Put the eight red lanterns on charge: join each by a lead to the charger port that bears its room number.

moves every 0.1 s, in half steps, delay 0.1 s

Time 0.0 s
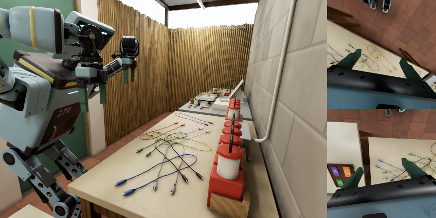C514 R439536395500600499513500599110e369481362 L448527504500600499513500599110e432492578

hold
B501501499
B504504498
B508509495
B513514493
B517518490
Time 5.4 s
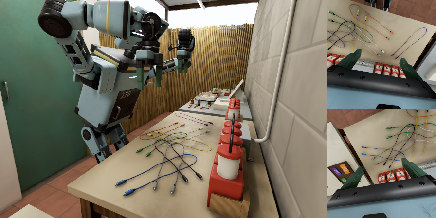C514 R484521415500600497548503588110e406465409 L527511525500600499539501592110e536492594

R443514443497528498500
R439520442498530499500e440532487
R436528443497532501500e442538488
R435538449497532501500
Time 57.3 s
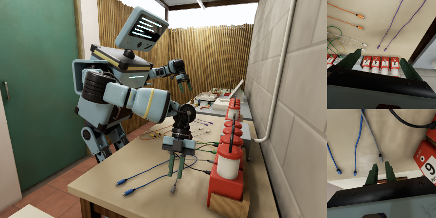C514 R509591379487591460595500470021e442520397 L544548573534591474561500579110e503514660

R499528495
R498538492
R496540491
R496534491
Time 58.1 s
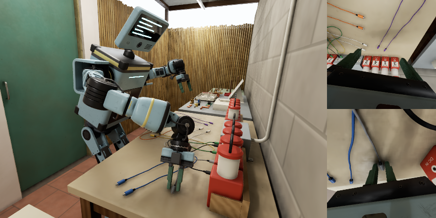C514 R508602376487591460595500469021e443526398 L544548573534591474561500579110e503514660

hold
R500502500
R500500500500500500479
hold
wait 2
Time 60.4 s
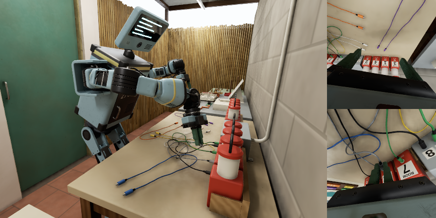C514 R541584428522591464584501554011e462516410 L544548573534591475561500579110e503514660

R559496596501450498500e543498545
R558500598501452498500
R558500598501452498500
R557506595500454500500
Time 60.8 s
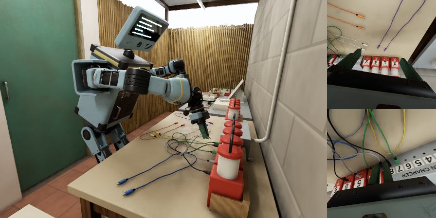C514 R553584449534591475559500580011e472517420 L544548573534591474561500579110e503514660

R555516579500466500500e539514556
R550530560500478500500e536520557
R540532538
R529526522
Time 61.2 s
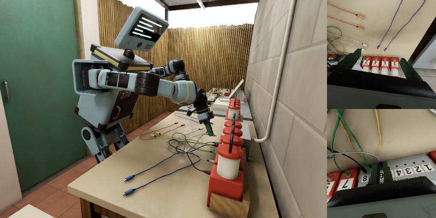C514 R565588465538591483540501592011e480520432 L544548573534591475561500579110e503514660

R514514508501500498500
R503504502
hold
hold
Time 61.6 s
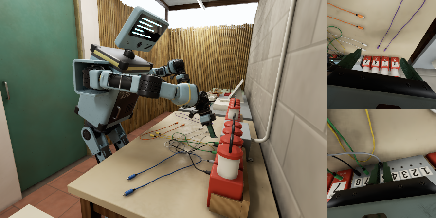C514 R567591467539591483539500592011e483523436 L544548573534591474561500579110e503514660

R508506498
R515512495
R519512492
R520506491
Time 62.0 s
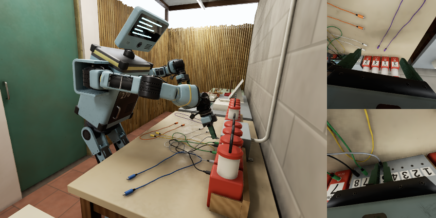C514 R569592466538591483540500592011e483525438 L544548573534591474561500579110e503514660

R521500492
R522498490
R523498488
R524498487
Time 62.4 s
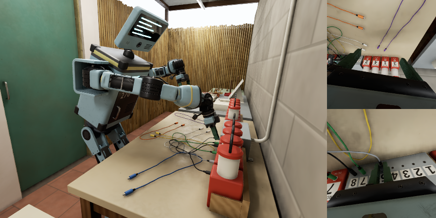C514 R572593465537591484540500592011e484526441 L543547573534591474561500579110e503514660

R521498489
hold
hold
hold
R508498495
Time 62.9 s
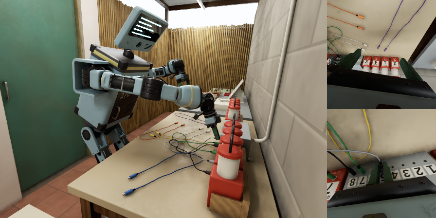C514 R573593465536592484540500592011e485527442 L543547573534591474561500579110e503514660

R498500499
R497500501
hold
hold
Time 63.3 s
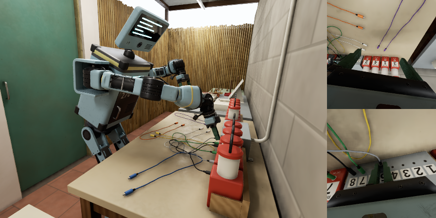C514 R573593465539591483540500592011e484526440 L544548573534591474561500579110e503514660

hold
R497498501500500500510
hold
hold
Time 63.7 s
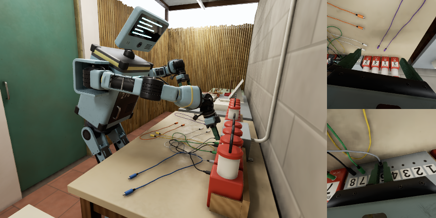C514 R573593465539591483540500592012e484526440 L544548573534591474561500579110e503514660

hold
R500500500
R493488503
R485474505e497474486
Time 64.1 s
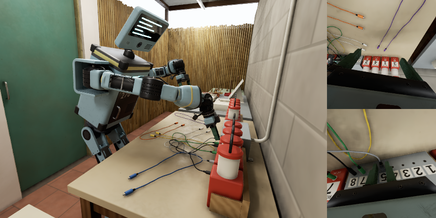C514 R573593465539591483540500592021e484526440 L544548573534591474561500579110e503514660

R470456503500504500500
R455450497500512500500
R438462472500528500500
R422482447500544500500
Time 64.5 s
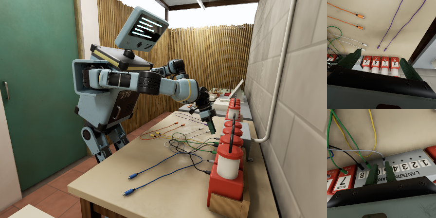C514 R565584465538590481545500589021e482520435 L544548573534591474561500579110e503514660

R414496430500554500500e462482442
R413500427502556501500
R412500429501556503500
R409502429499556502500
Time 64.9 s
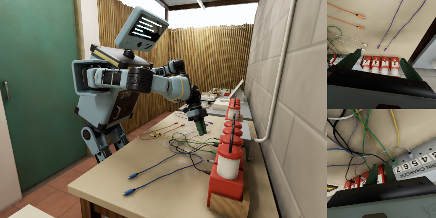C514 R550582452530590470572499570021e474516422 L544548573534591474561500579110e503514660

R410502428499556502500e454494452
R410502428499556502500e452494452
R411500431500556500500e451498457
R410500432500556500500e445500455
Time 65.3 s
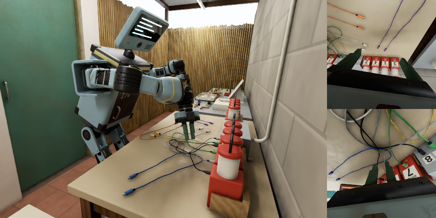C514 R528583435514591460595500531021e464515412 L544548573534591474561500579110e503515660

R409500429499558502500e443498459
R410502432501556503500
R412498433500556500500
R411502435499556502500
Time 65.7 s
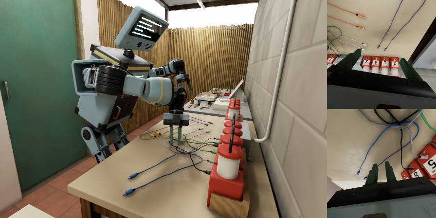C514 R509582421496591458599500490021e451515402 L544548573534591474561500579110e503514660

R412500436499556502500
R412500436500554500500e427500470
R412500436500554500500
R413504439500552500500
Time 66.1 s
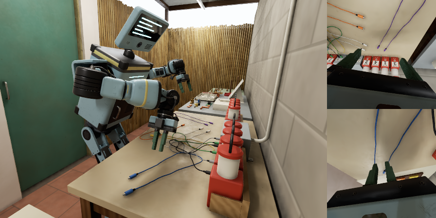C514 R490583407480591463587499451021e436516395 L544548573534591474561500579110e503514660

R425522446499540502500
R438540456499524502500
R457542470500512500500
R475534483
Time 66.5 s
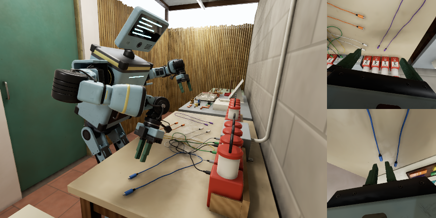C514 R475588396471591470572500430021e421519391 L544548573534591474561500579110e503514660

R491518492
hold
hold
hold
R498514499
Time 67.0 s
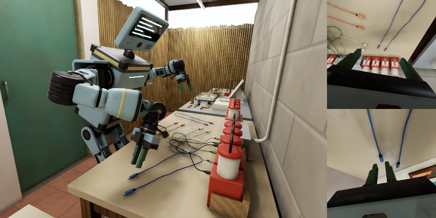C514 R473592394471591470571500430021e418521391 L544548573534591474561500579110e503514660

R496528495500502500500
R492538493e504506500
R492540493
R492534493
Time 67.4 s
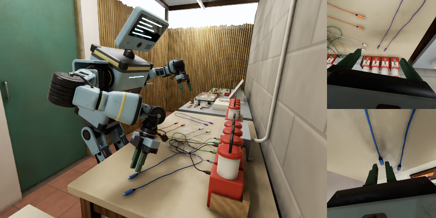C514 R473597393470591470571500429021e419522391 L544548573534591474561500579110e503515660

R494526494
R498514496500500500500
hold
hold
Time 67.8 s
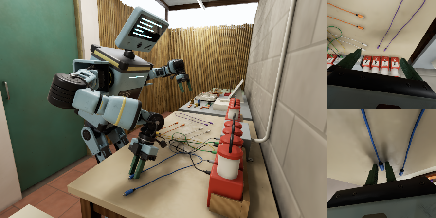C514 R472602392470591470570500429021e419523391 L544548573534591474561500579110e503515660

R498502499
R498500499500500500479
hold
R500500500
hold
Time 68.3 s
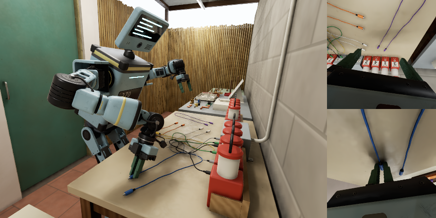C514 R472602392470591470571499429012e419523391 L544548573534591474561500579110e503515660

R500498500
R503484499
R508464498
R516438493500498500500
R522422490502492501500
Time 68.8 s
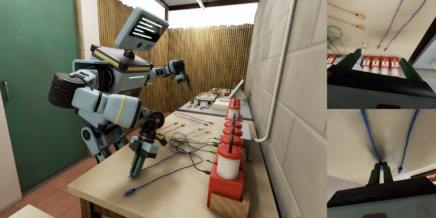C514 R472598392470591470571500429011e418522391 L544548573534591474561500579110e503515660

R536434482502470501500e504472500
R549458476499448502500
R556480473500436500500
R556494473500432500500
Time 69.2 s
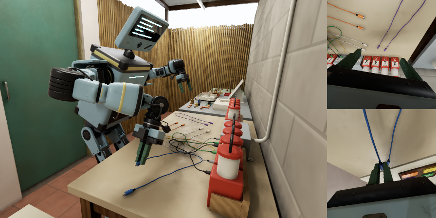C514 R480585388477591465584500445011e419517391 L544548573534591474561500579110e503515660

R555500475500430500500
R556500477500430500500e500494500
R557500478501430498500e496492500
R557500478501430498500e496496500
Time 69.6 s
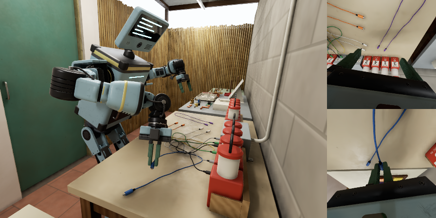C514 R492584383496591458600501493011e420517391 L544548573534591474561500579110e503515660

R555502479501430498500e491502499
R553502481500430500500e496502500
R553500481500430500500e500498500
R555500482501430498500
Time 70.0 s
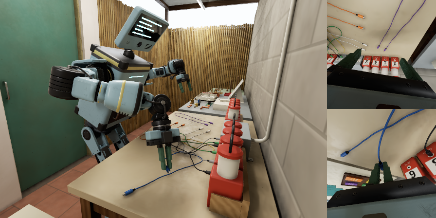C514 R502584379516591461593500538011e419516391 L544547573534591474561500579110e503514660

R554498483501430498500
R552502482500432500500
R556514480500444500500
R560528478500458500500
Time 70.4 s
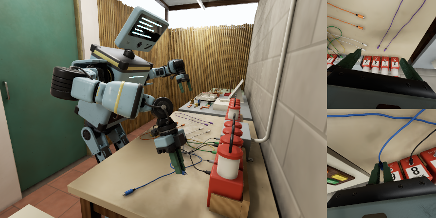C514 R515584375534591476557500582011e421517391 L544548573534591474561500579110e503514660

R551532481498476499500
R533528487
R516514493
R504504498
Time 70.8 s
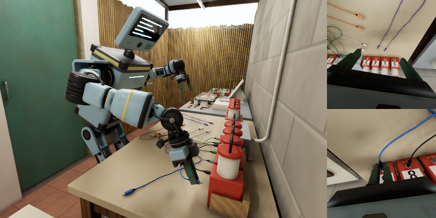C514 R526590371539591483540500592011e431521393 L544548573534591475561500579110e503514660

hold
hold
R507508497
R516514493e522502506
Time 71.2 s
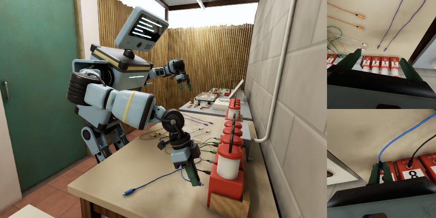C514 R526591371539591483540500592011e432521394 L544548573534591474561500579110e503514660

R523512493
R524504491
R522500490
R521498489
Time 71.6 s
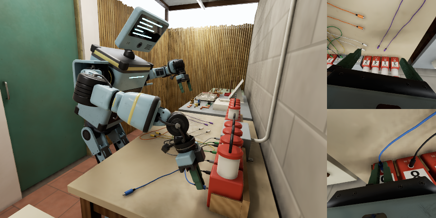C514 R530593369539591483540500592011e437522395 L544548573534591474561500579110e503515660

R523498488
R526498488
R522500490
hold
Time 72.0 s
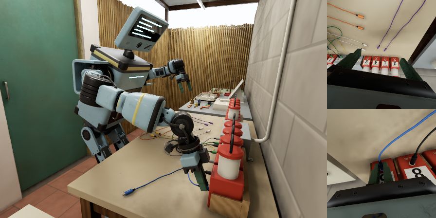C514 R533593368537592484540500592011e441523397 L543547573534591474561500579110e503515660

hold
hold
hold
R507500497
R497500501
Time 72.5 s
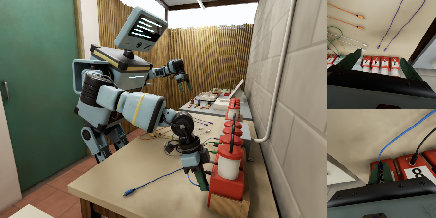C514 R533593368537592484540500592011e441523397 L543547574534591474561500579110e503515660

hold
hold
R499500502
hold
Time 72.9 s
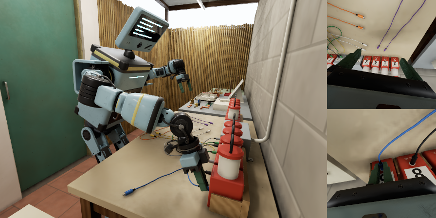C514 R533593368539591483540500592011e439523396 L544548573534591474561500579110e503515660

R499500502500498500510
hold
R497498501
hold
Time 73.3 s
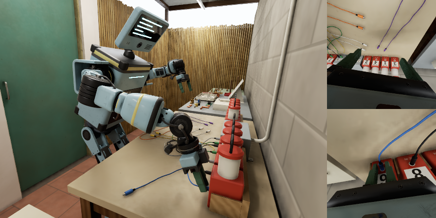C514 R532593368539591483539500592021e439523396 L544548573534591474561500579110e503515660

R498498499
R493486503
R484470507500502500500
R468452511500512500500e462468486
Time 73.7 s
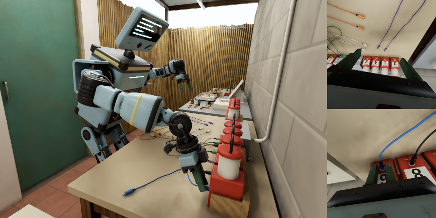C514 R532592369539591483539500592021e438523396 L544548573534591474561500579110e503515660

R453448512500524500500e451464485
R449464504500542500500e458470489
R446490500502560501500
R447500499500568500500
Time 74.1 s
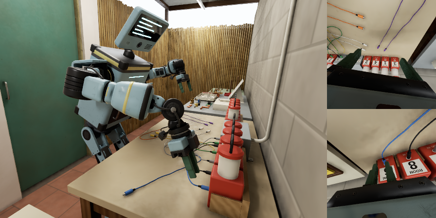C514 R523582370535590476555500584021e429516393 L544548573534591474561500579110e503514660

R447502499500570500500
R445500498500570500500
R444500499500570500500
R444500499500570500500e500494500
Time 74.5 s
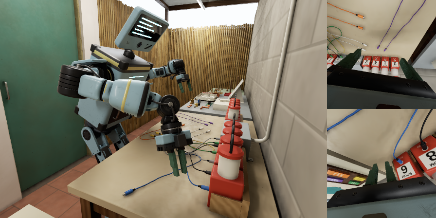C514 R511582370520591462589500546021e426515392 L544548573534591474561500579110e503514660

R445500502500570500500e502490501
R447500503500570500500
R444500504499570502500
R443502506499570502500
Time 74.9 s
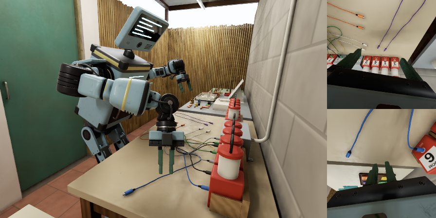C514 R500582370499591458600499496021e425514392 L544547573534591474561500579110e503514660

R445500507500570500500
R445500507500570500500
R445502507500568500500e489500498
R442520507500556500500e481504496
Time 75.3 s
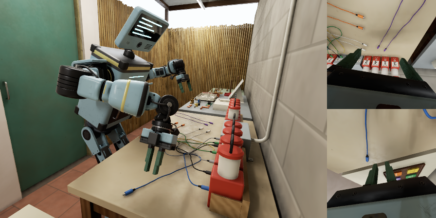C514 R487583372478591464585500447021e425516392 L544548573534591474561500579110e503514660

R439538508500542500500e475512495
R450544505500524500500
R470534503
R486520503
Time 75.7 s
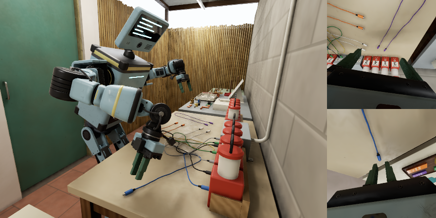C514 R476589373468591473563500423021e420518391 L544547573534591474561500579110e503515660

hold
R500500500
hold
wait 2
R497516498
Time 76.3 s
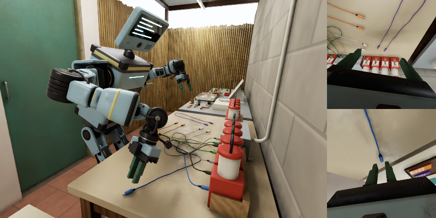C514 R474591373468591473563500423021e418519391 L544548573534591474561500579110e503515660

R494530494502502501500
R492540493
R492540493
R491534495498500499500
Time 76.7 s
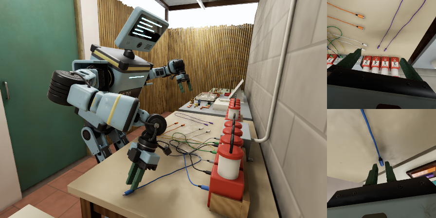C514 R473598372467591474562501422021e419521391 L544548573534591474561500579110e503515660

R493524496
R497514498
hold
hold
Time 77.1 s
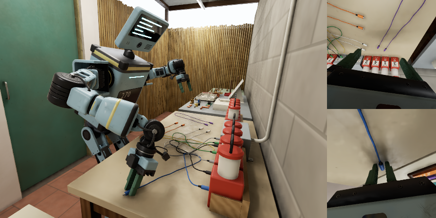C514 R472602372467591473562499422021e419522391 L544548574534591474561500579110e503515660

R498502499
R498500499502500501479
hold
R500500500
hold
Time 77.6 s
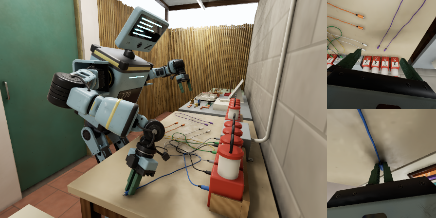C514 R472602371467591474562500422011e419522391 L544548573534591474561500579110e503515660

R500498500
R503484502
R506464506
R513438513500498500500e498474499
R523424521500494500500
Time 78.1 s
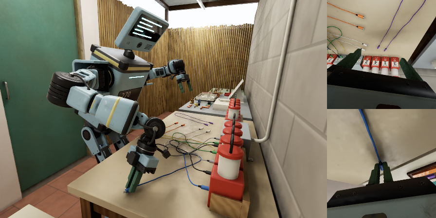C514 R472598372467591474562500422011e418521391 L544548573534591474561500579110e503515660

R542434539499478502500
R561456558499462502500
R576478571500450500500
R582494577502442501500e556488512
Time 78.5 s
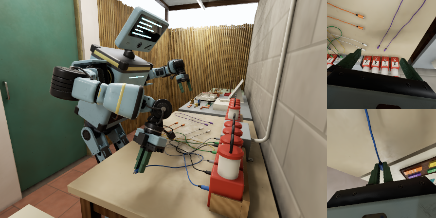C514 R481585380471590468574500433011e422517391 L544548573534591474561500579110e503515660

R584502578502440501500e562490516
R586500579500440500500e563492519
R585502581501440498500e566498523
R585500581501440498500e560494524
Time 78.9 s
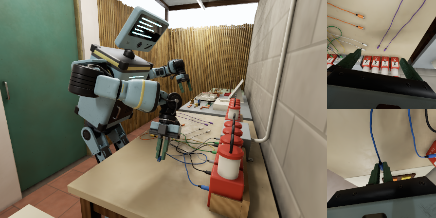C514 R498584397487590459595501470011e435515395 L544548573534591474561500579110e503514660

R585500581501440498500e564498529
R586502582500440500500e562496532
R585502584502440501500e561500534
R587498585501442498500e559496538
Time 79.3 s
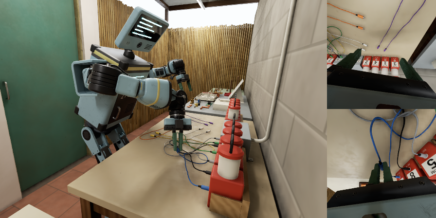C514 R516584414506590458599501515011e449514401 L544548573534591475561500579110e503514660

R582502584501442498500
R584498585501440498500
R584502585502440501500
R584500585500440500500e553500548
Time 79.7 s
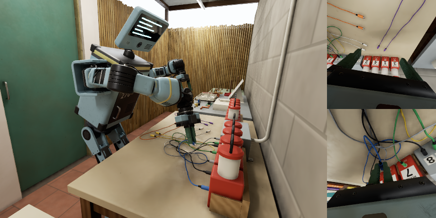C514 R535584433523591465583500555011e461514409 L544548573534591474561500579110e503514660

R583498587501440498500e548500548
R581500586501442498500e544508547
R575516573501456498500e545520553
R568528554501470498500e541526552
